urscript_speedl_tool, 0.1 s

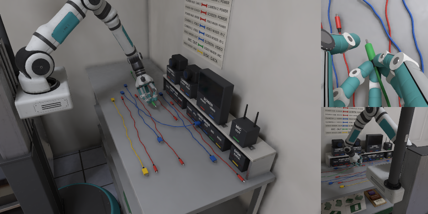R -54 669 1133, 36 82 -45, -58 57 57, 30, tips 0 -44 147, 9 -1 146, 6 11 149, -7 11 148, -9 -1 146. Base. Camera 755, 0 53 85, 100 0 0

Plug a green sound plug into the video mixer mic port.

speedl(in_tool([0.068, -0.124, 0.072, -0.37, -0.26, -0.46]), a=5)
rq_move(231)
set_thumb([0.000, 0.000, 0.000])
set_index([0.000, 0.000, 0.000])
set_middle([0.000, 0.000, 0.000])
set_ring([0.000, 0.000, 0.000])
set_little([0.000, 0.000, 0.000])
set_base([0.000, 0.000, 0.00])
